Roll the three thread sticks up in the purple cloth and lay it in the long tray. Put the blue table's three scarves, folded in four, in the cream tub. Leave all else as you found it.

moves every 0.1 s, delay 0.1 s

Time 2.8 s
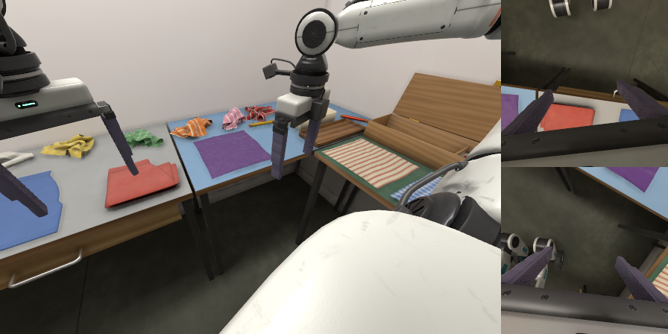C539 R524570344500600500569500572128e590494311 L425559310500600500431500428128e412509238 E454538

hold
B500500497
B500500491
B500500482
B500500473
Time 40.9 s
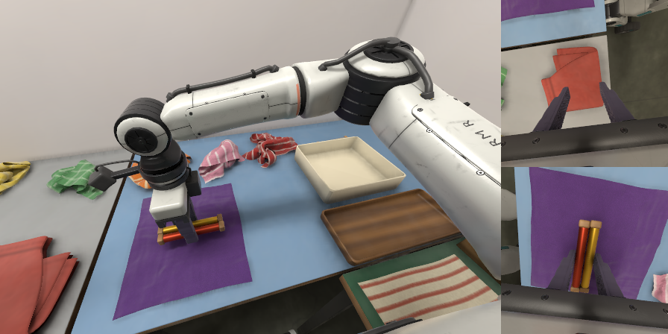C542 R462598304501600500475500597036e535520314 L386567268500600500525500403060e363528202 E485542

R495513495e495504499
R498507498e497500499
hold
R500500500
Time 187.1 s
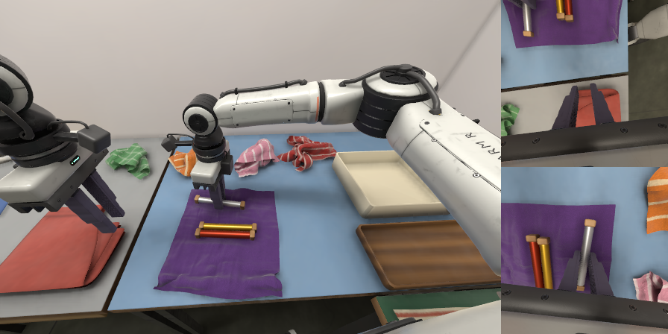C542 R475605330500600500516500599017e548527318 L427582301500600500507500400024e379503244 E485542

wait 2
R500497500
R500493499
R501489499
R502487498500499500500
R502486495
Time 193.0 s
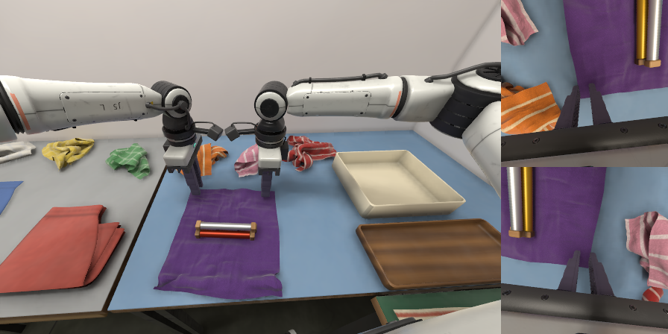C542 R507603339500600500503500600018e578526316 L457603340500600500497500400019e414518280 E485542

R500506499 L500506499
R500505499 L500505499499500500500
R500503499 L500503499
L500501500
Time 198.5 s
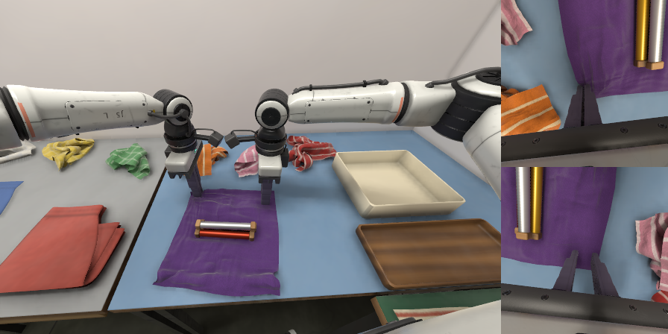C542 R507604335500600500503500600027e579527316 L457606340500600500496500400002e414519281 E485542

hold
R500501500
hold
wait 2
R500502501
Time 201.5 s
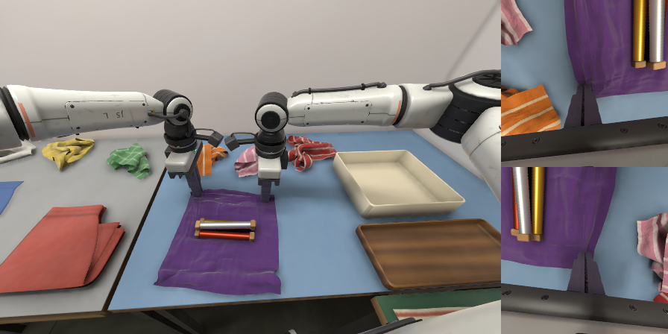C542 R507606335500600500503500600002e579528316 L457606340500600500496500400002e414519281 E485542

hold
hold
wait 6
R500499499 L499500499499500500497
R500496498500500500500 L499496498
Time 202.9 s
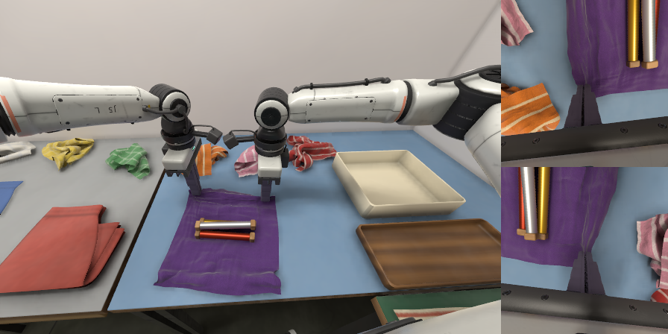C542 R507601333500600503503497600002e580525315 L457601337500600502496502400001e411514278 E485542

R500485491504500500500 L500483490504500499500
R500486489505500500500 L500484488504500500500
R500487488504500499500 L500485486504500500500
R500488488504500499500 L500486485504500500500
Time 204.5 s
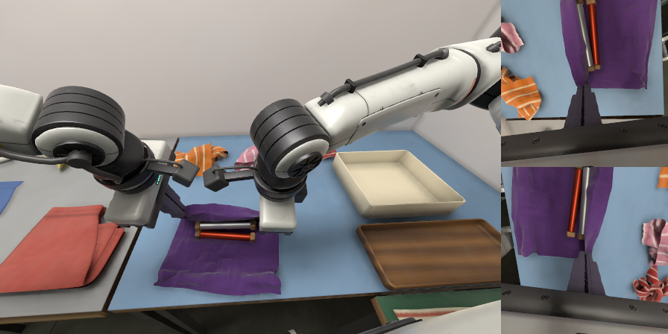C542 R506590308501595531503469595002e574513313 L457588308501595530497530405001e393496256 E485542

R500510485504500500500 L499513486504500500500
R500512487504500500500 L500516488504500500500
R500514490504500500500 L500517490504500500500
R500515492503500500500 L500518492504500500500e502504505
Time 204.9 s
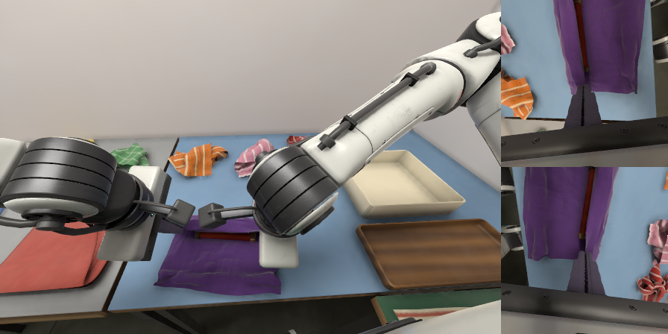C542 R506595301501593538502462593002e566513315 L456594302501593537497537407001e392497256 E485542

R500514495502500500500 L501518494e504505508
R501513498 L501515497501500499500e501507507
R500510499501500500500 L501512499
R500507499 L500509500
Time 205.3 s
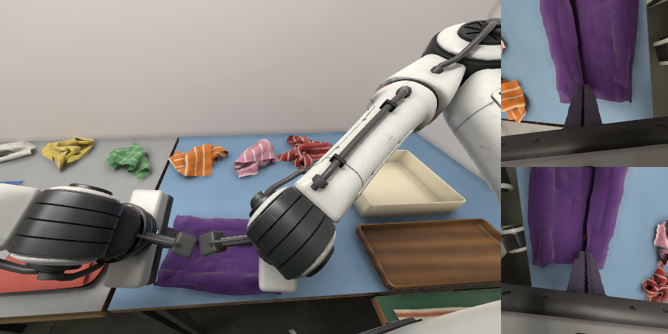C542 R506600300501592540502460592002e562515316 L457600300502592540497540408001e393499258 E485542

R500503500
hold
hold
R500502501 L501501501501500501500
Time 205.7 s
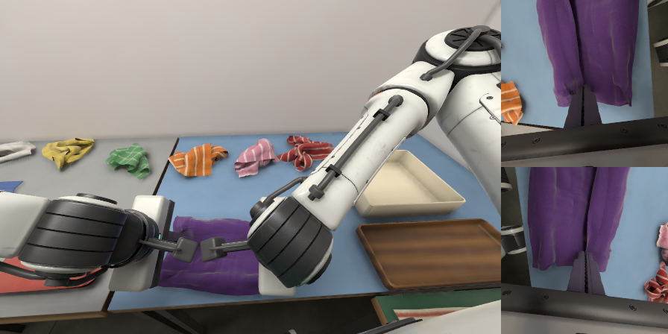C542 R506602300501591541503459591002e561517317 L457603300502592540497540408001e393501260 E485542

R500503502
R499504501 L502502501
R499504501 L502502501501500500500
hold
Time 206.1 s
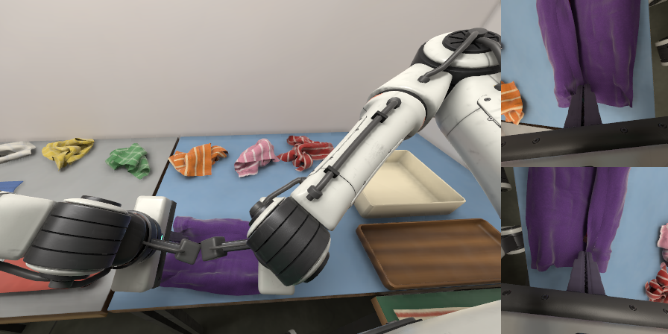C542 R506603300501591541503459591002e561518317 L457603301501591541497541409001e395501261 E485542

hold
hold
R500501500500501500520
hold
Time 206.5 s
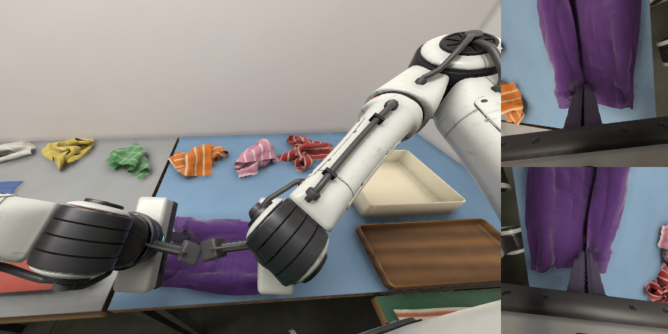C542 R506603300501591541503459591002e561518317 L458603301501591542497542409001e395501261 E485542

hold
hold
hold
hold
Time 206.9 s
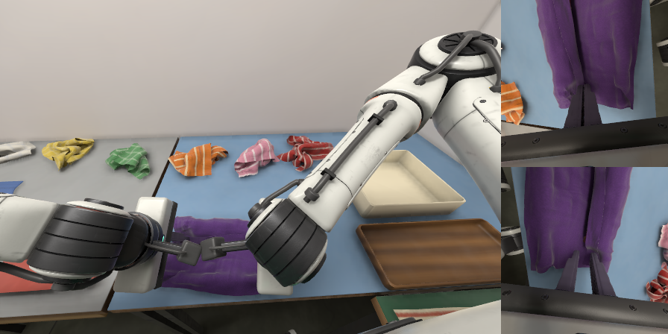C542 R506603300502591541503459591022e561518317 L457603301501591541497542409001e395501261 E485542

hold
hold
R500500499499499500500
R500500497497499500500
R500500495495500500500
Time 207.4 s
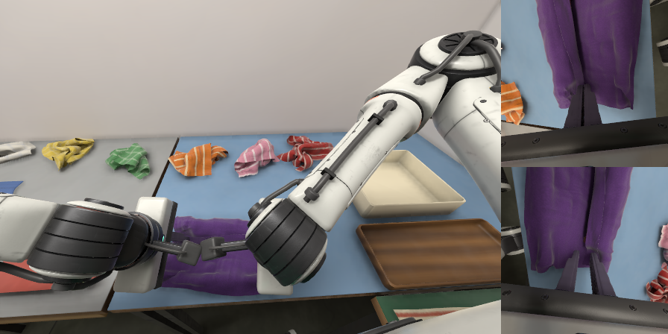C542 R506603300501591540503460591022e561518317 L457603301501591541497542409001e395501261 E485542

R500500493494501500500e505498499
R500500492494500500500
R499501491493500500500
R500501491492500500500
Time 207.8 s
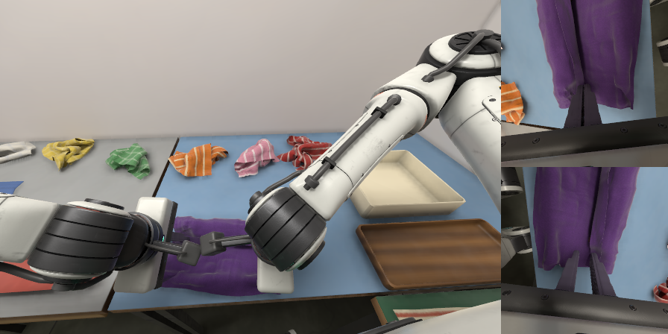C542 R506604297501595533503467594022e564518317 L457603301501591542497542409001e395501261 E485542

R500499491492500501500
R500496491492500501500
R500494492492500500500
R500492493492500500500
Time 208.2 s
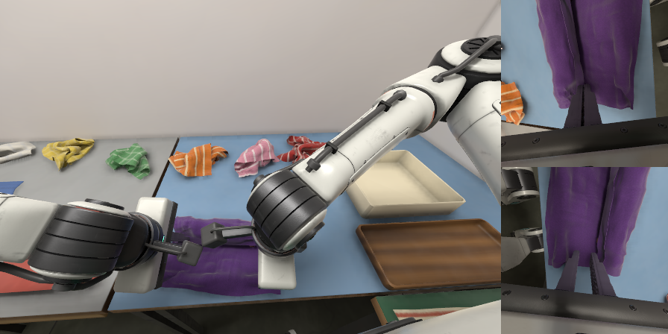C542 R506603293501598519503481598022e569519316 L457603301501591541497542409001e395501261 E485542

R500490494492500501500
R501490495493500501500
R501492495494500500500
R500494496495500500500
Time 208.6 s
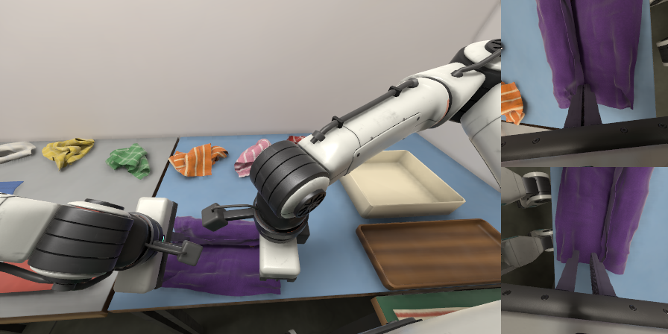C542 R506598290500600508503492600022e574519315 L457603301501591542497542409001e395501261 E485542

R500496498497500500500
R501498499
R500499500499500500500
R500500500
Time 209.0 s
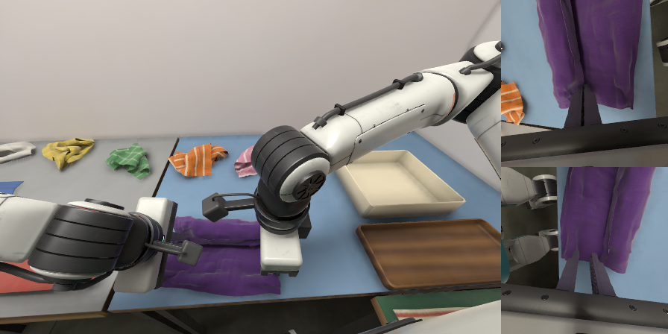C542 R506597289500600504503496600022e575519315 L457603301501591541497542409001e395501261 E485542

hold
L500500500500500500520
hold
hold
hold
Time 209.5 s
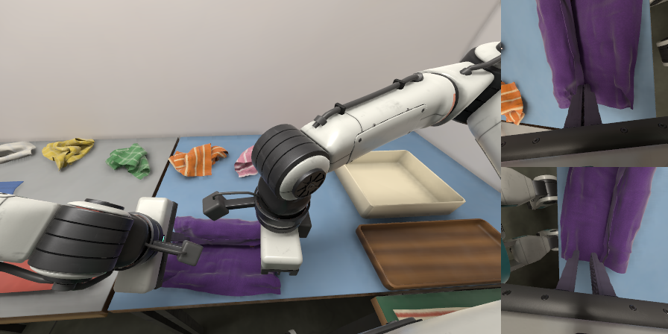C542 R506597289500600503503497600022e575519315 L457603301501591541497541409001e395501261 E485542

hold
hold
hold
hold
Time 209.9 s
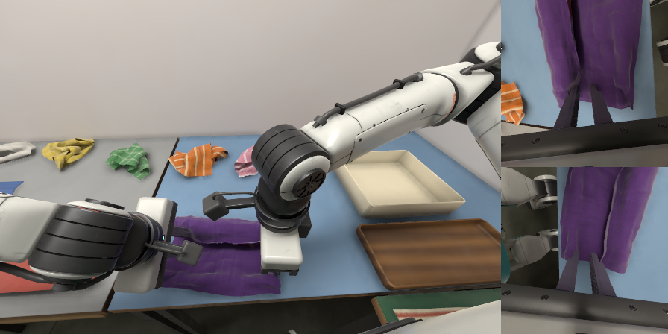C542 R506597289500600503503497600022e575519315 L457603301501591542497542409021e395501261 E485542

hold
hold
hold
L500500499499500500500
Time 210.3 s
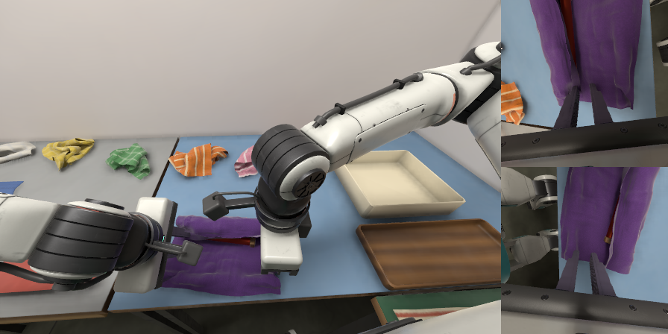C542 R506597289500600503503497600022e575519315 L457603301501591542497542409021e395501261 E485542

L500500497497500500500
L500500496496500500500
L499501494495500501500
L499501492493500501500
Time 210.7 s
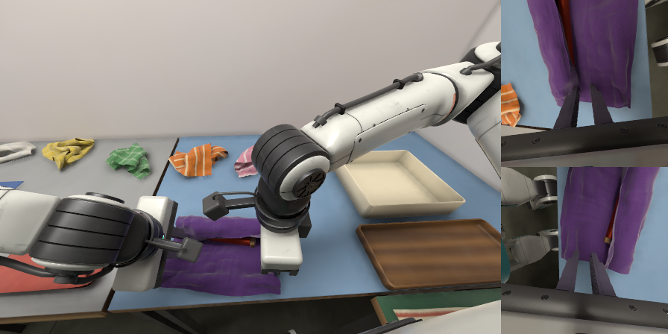C542 R506597289500600503503497600022e575519315 L457604299501593536497536407021e395500261 E485542

L500501491492500500500
L500500491493500500500
L499500491493500500500
R500500499 L499499491492500500500
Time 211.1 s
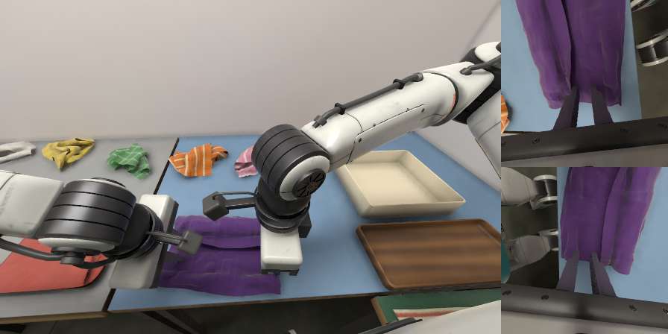C542 R506597289500600503503497600022e575519315 L457604295500596527497527404021e395500261 E485542

R500501497 L499498491492499500500e501497498
R500501495499500500500 L499496490492499501500
R500501494 L499494490492500501500
R499502494499500500500 L499493490493500500500
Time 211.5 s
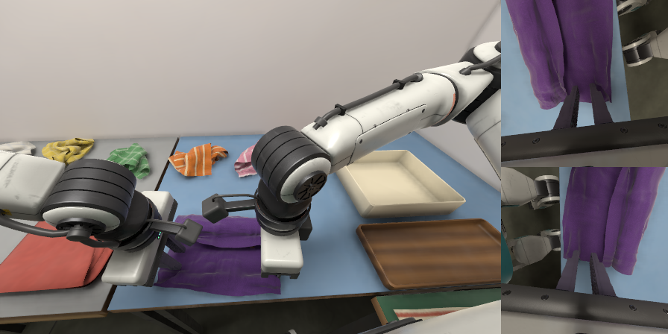C542 R506597287500600502503498600022e575519315 L457602291500599514497514401021e395499260 E485542

R499502493499500500500 L499494490493500500500
R500502493499500500500 L498495490493500500500
R499503493499500500500 L499496490494500500500
R499504493 L499498491495501500500
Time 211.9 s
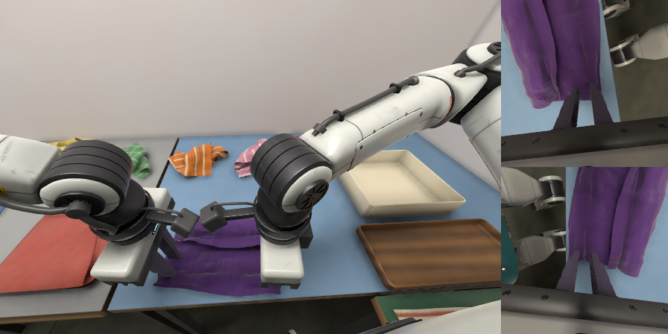C542 R506598284500600501503499600022e573520316 L456599286500600503497503400021e393500259 E485542

R499504494 L499500493
L499500496499500500500
hold
hold
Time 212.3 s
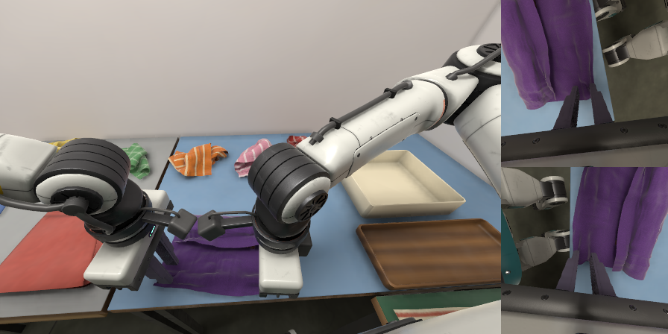C542 R506599282500600501503499600022e572520316 L456599284500600500497500400021e393500259 E485542

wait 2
R499502499500500500505 L500502500500500500505
R498504499 L500505500
R497506498499500500500e496500501 L499507500
R497507498 L498509500
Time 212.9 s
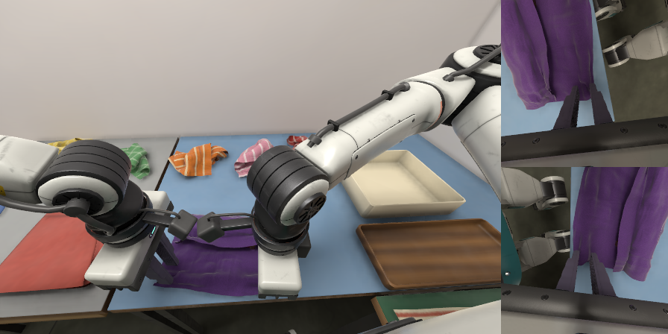C542 R505600282500600501503499600022e571521316 L456600284500600500497500400021e393500259 E485542

R497508499 L498509500
R498509499 L499508500
R499507500 L500506500
R500505500 L500504500
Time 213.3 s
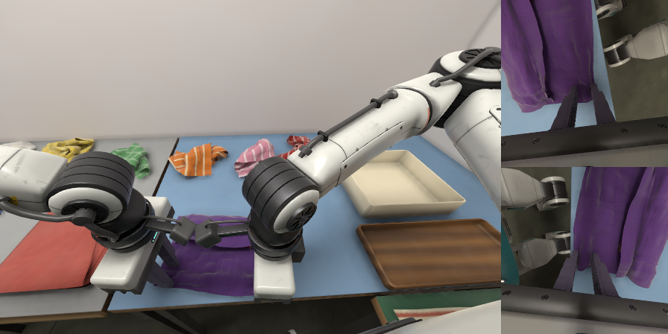C542 R504604281500600500503500600027e569523317 L455604284500600500497500400026e393503261 E485542

L500502500
R500501500 L500501500
hold
hold
hold
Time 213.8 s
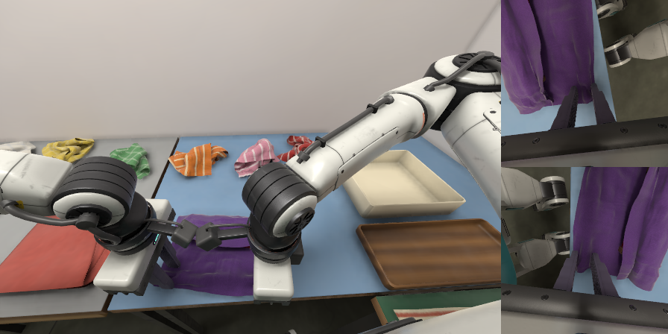C542 R504605281500600500503500600027e569523317 L455605284500600500497500400026e393503261 E485542

R500501500 L500501500
L500502500
R500502500 L500503500
L500503500
L500504500
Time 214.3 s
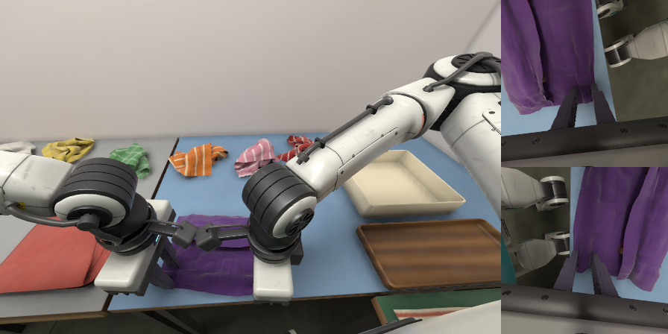C542 R504606282500600500503500600027e568523317 L455606284500600500497500400027e393503261 E485542

R500501500
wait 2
R500501500500500500495 L500503500500500500495
hold
R500502500 L500502500
L499502500500500500495
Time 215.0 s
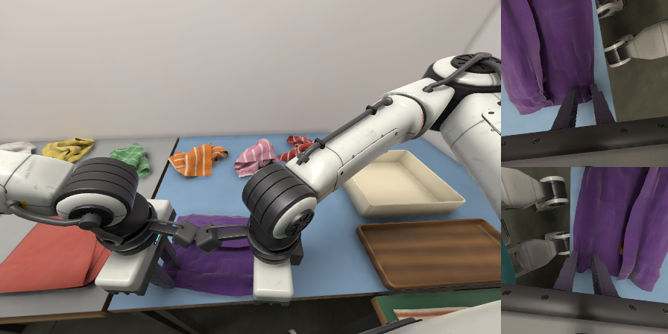C542 R504606282500600500503500600026e568523317 L455606284500600500497500400022e393503261 E485542

R501501500500500500495
L500503500500499500495
R500501500500500500495
R500502500 L500502500500500500496
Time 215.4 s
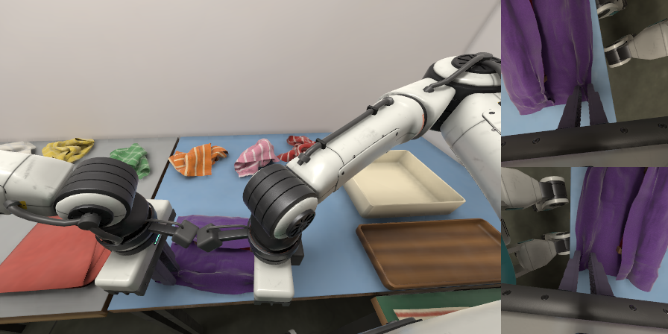C542 R504606282500600500503500600013e569523317 L455606284500600500498500400013e393503261 E485542

R500502500500500500496
L499503500500500500497
R500501500500500500497
hold
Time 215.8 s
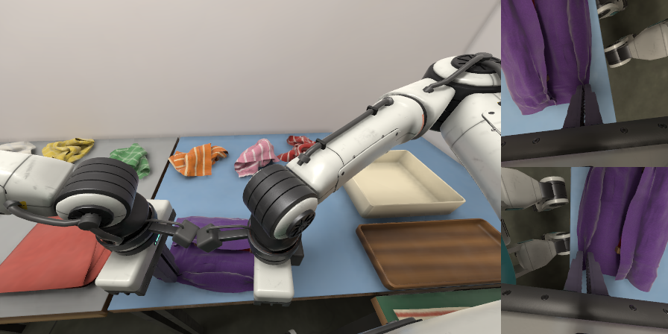C542 R504606281500600500503500600008e568524317 L455606284500600500497500400003e393503261 E485542

R501502500500500500497 L499502500
L499502500500500500497
hold
R500502500499500499505
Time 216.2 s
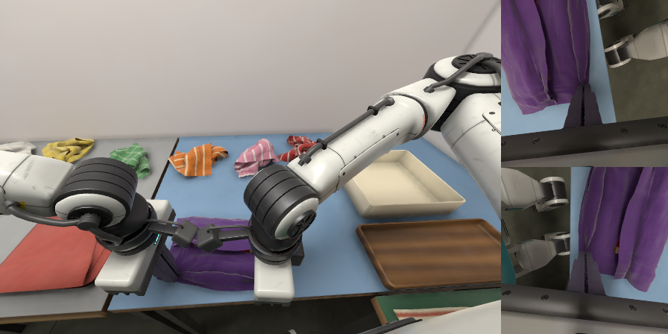C542 R504606281499600500503500600002e569524317 L455606284500600500497500400002e393503261 E485542

L500503500
R501501500500500500500
L499503500499500500505
R500502500
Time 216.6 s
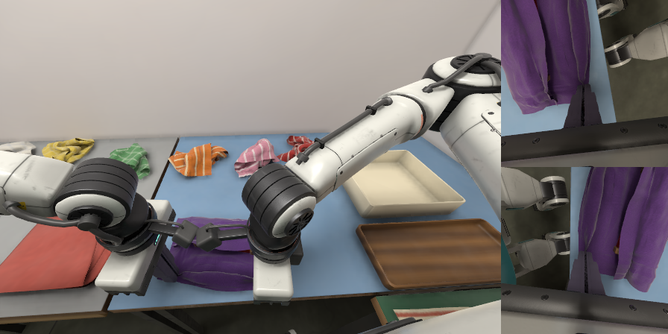C542 R504606281500600500503500600002e569524317 L455606284500600500497500400002e393503261 E485542

L499502500
hold
hold
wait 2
R500500501 L500500501
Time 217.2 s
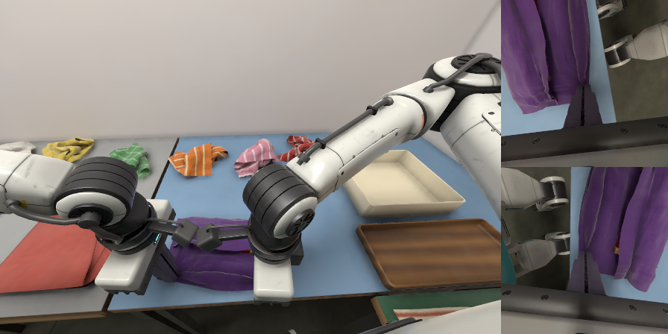C542 R504606281500600500503500600002e569524317 L455606284500600500497500400002e393503261 E485542

R500497502 L500497501500501501500
R501493503 L500493503
R501490504 L500490504
R500489506499500500500 L500488506
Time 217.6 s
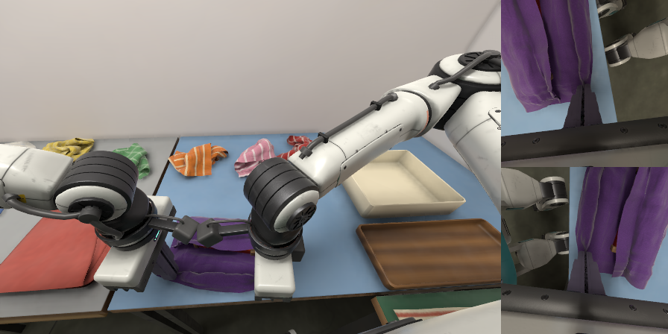C542 R504604282500600500503500600002e570523317 L455603285499600500496500400002e393503261 E485542

R500488507498500500500 L501487509499500500500
R500488508498500500500 L501487510498500500500
R500489509 L500488510498500500500
R500491511498500500500 L501490511498500500500
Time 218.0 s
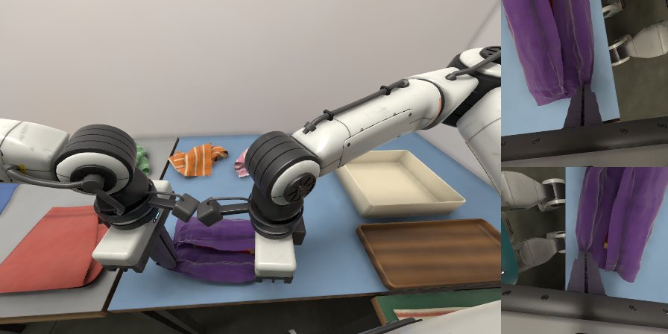C542 R504598286500600497503503600002e574521316 L455597289499600497497497400002e393501260 E485542

R501492511 L501491512498500500500
R501493512498500500500 L501493513498500500500
R500493513498500500500 L501493514498500500500
R500494513498500500500 L500493514498500500500
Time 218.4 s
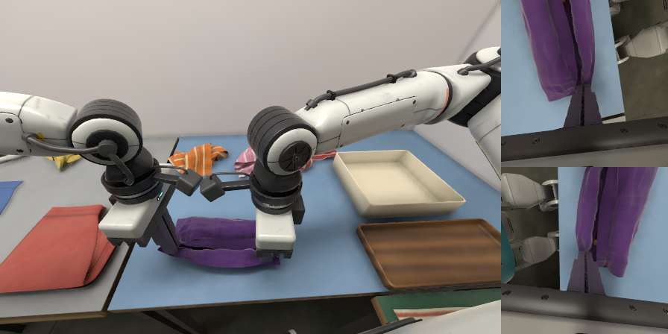C542 R505594292500600493503507600002e577521315 L456593295500600494497494400002e395502262 E485542

R501495513498500500500 L500494514498500500500
R501496514498500500500 L501497514498500500500
R501498515498500500500 L501499514498500501500
R500499515498500500500 L501500515498500501500
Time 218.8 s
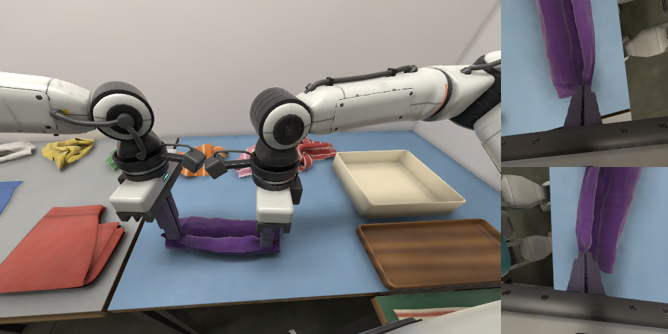C542 R505592298500599490503510599002e580522314 L456592301499600490497490401002e398503266 E485542

R500500515498500500500 L501500515498500500500e509502508
R501500516498500500500 L501501515498500500500e509502507
R501501516498500500500 L500502514498500500500
R501502515498500500500 L500503514498500500500
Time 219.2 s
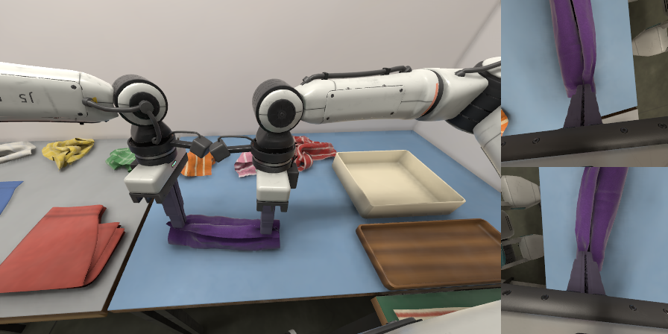C542 R505592305500599486503514599002e580524314 L456592308499599486497486401002e402505269 E485542

R501502515498500500500e500500500 L501503514498500500500
R501503515498500500500 L501504514498500500500
R500504515497500500500 L501505514497500500500
R500505515497500500500 L501505514497500500500
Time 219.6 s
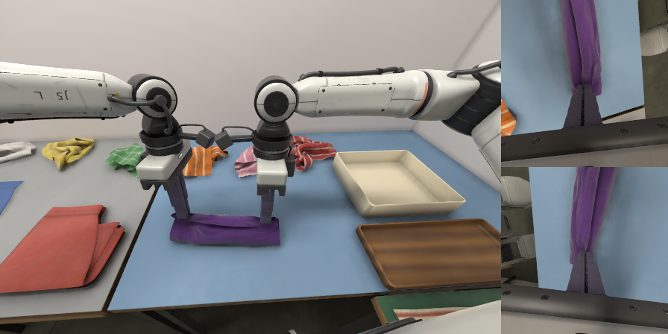C542 R505594311500598482503518598002e580525315 L457594314499598482497482402002e407509274 E485542

R501504515498500500500 L501505514498500501500
R501505515498500500500 L500505513498500501500
R500506514498500500500 L500506513498500500500
R500506513498500500500 L501506512498500500500
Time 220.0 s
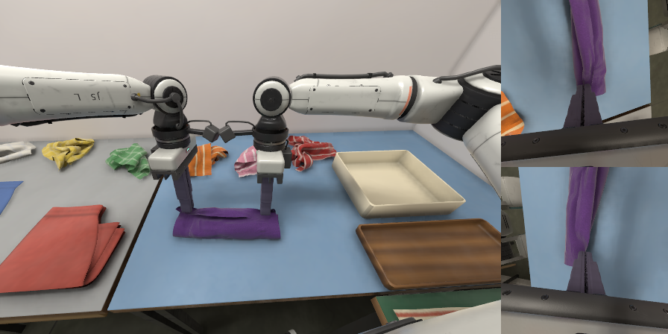C542 R505596318500598478503522597002e579528316 L457596320499598478497478402002e412513278 E485542

R501505511 L501505510
R501504508499500500500 L500504508499500500500
R500502505 L500503506
R500501503
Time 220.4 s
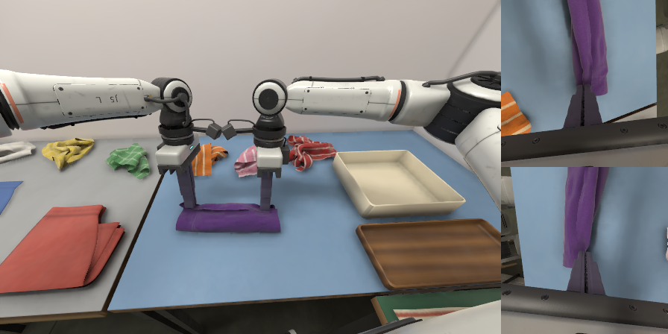C542 R506598322500597476503524597002e578529316 L457598323499597476497476403002e415516280 E485542

hold
hold
hold
R500500501 L500500502
R500500503 L500500504
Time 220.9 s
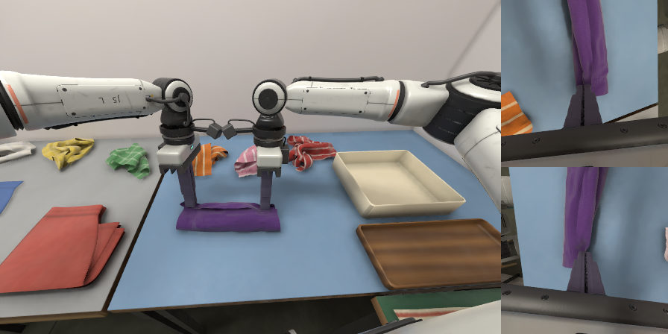C542 R506598322500597476503524597002e578529316 L457598324499597476497476403002e415517280 E485542

R500501505499501500500 L500501506
R500501506 L500501508
R500501506500500501500 L500501510
R500502507 L500502511
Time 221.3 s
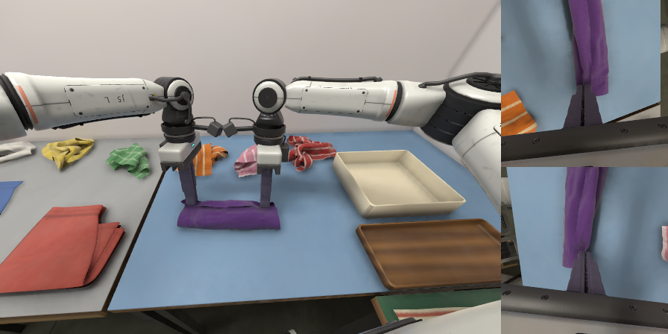C542 R506598324499597475503525597002e577530316 L457598327499597476497476403002e418518282 E485542

R501504508 L501503511
R500505507 L500505510
R500505506501500500500 L500506509
R500505505502500500500 L500505508501500500500
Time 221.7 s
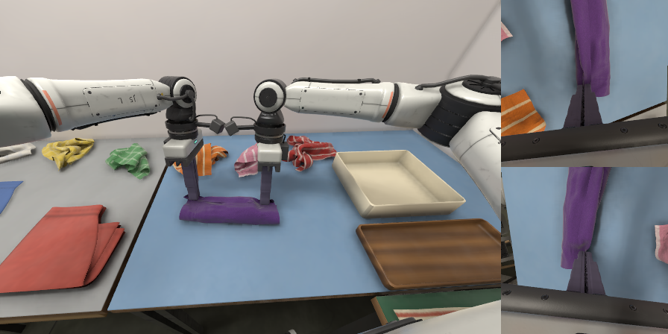C542 R506600327499597475503525597002e576531317 L457600332499597476497476403002e422522284 E485542

R501504504 L501504506
R501503503 L500503504501500500500
R500502502
hold
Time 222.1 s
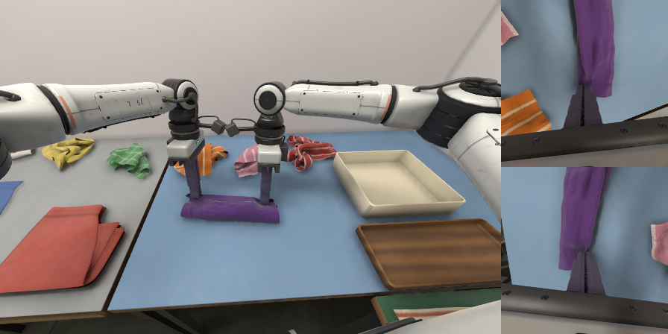C542 R506601329498597477503523597002e576531317 L458601334499597477497477403002e423523284 E485542

hold
hold
R500501500500500500520
hold
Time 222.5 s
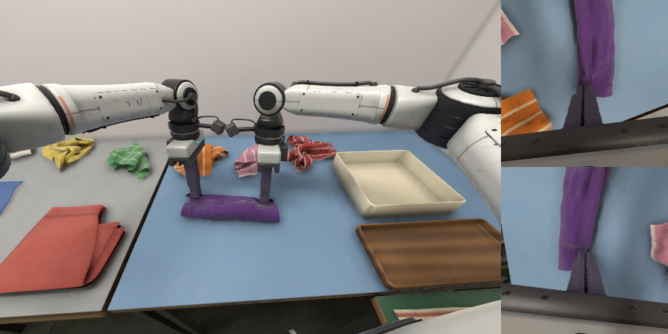C542 R506601329498597477503523597002e576531317 L458601334499597477497477403002e423523284 E485542

hold
hold
hold
hold
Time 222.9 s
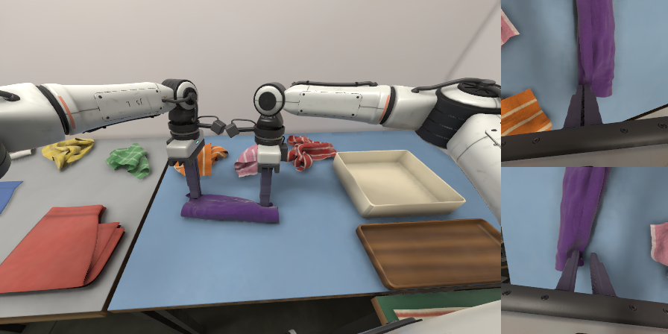C542 R506601329498597477503523597022e576531317 L457601334499597477497477403002e423523284 E485542

hold
hold
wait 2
R500500504502500499500
R500500508503500499500e498494500
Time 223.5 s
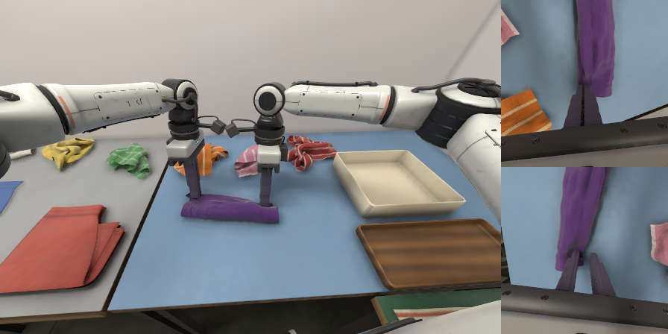C542 R506601330499598478503522598022e576531317 L457601334499597477497477403002e423523284 E485542

R501501510504500500500
R501501511504500500500
R500501511504500500500
R500500510504500499500
